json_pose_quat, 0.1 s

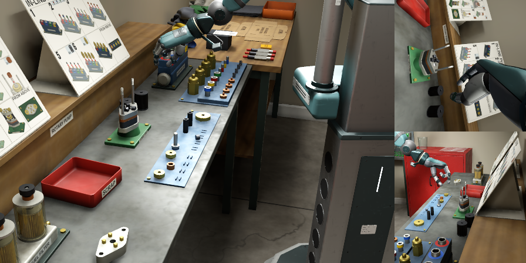R 165 608 1013, 40 31 -86, -31 93 19, 13, tips 15 27 124, 15 67 126, 7 44 74. Base. Camera -1320 643 1472, 90 -9 -42, -8 -100 3
{"arm": {"position": [0.165, 0.608, 1.013], "rotation": [0.226, -0.132, 0.957, 0.129], "gripper": 0.013, "thumb": [0.015, 0.027, 0.124], "index": [0.015, 0.067, 0.126], "middle": [0.007, 0.044, 0.074]}, "base": [0.000, 0.000, 0.000]}

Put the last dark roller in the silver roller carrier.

{"arm": {"position": [0.166, 0.608, 1.013], "rotation": [0.225, -0.133, 0.957, 0.129], "thumb": [0.016, 0.027, 0.124], "index": [0.015, 0.066, 0.126]}, "base": [-0.062, 0.003, -0.117]}
